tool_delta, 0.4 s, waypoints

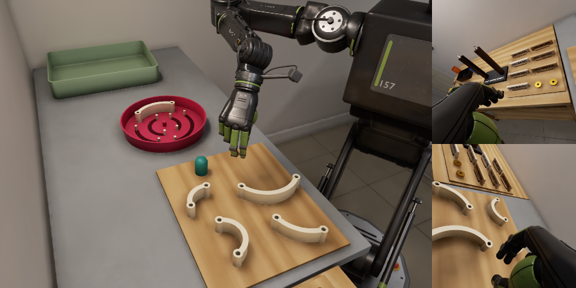R 73 508 636, -1 100 -3, -35 -3 -94, 24, tips 15 28 124, 24 66 125, 6 66 125, -10 40 66, -22 39 60. L 411 330 367, 0 100 -1, 57 0 82, 96, tips 15 12 123, 21 -106 124, 4 -106 125, -13 -107 122, -28 -104 102. Base. Camera 610, 1 62 79, 100 -2 0

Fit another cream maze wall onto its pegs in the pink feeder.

R584544505503500447500t500500500i500500500m500500500r500500500l500500500 L500500500 B500500500
